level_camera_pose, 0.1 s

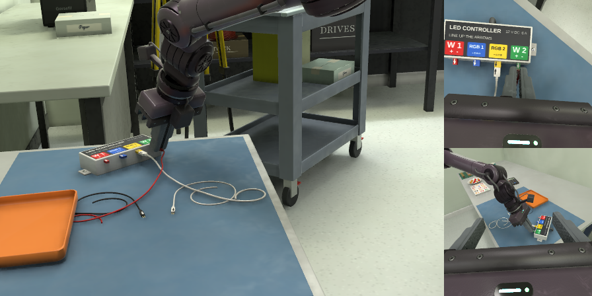R -8 103 1233, -39 26 -88, -91 4 41, 110. L -129 363 1054, -32 87 38, 76 0 65, 4. Camera 400, -1 34 94, 100 4 0
R498526558461526412409504541110 L468591513468587538576500565004

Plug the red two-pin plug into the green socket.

L467591514468587538576500565000
